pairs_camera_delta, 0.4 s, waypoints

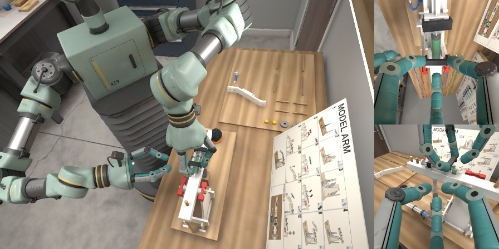R -62 113 622, 96 -14 22, 17 98 -12, 20, tips 0 -18 146, 15 9 147, -16 9 147. L 15 107 578, 17 78 60, 97 -25 5, 31, tips 0 27 146, 24 -14 146, -14 -8 142. Base. Camera 799, -13 -58 -81

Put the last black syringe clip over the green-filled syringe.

R: position x=+1 y=+0 z=+0 rotation rx=+0.0 ry=-0.2 rz=-0.1 grip=-1 thumb thumb_x=+0 thumb_y=+1 thumb_z=+0 index index_x=+0 index_y=+0 index_z=+0 middle middle_x=+0 middle_y=+0 middle_z=+0 | L: position x=-1 y=+4 z=+6 rotation rx=-0.4 ry=+2.9 rz=-2.0 grip=-16 thumb thumb_x=+0 thumb_y=-9 thumb_z=-3 index index_x=-8 index_y=+11 index_z=-5 middle middle_x=+0 middle_y=+0 middle_z=+0 | base forward=+0 left=+0 turn_left=+0.0
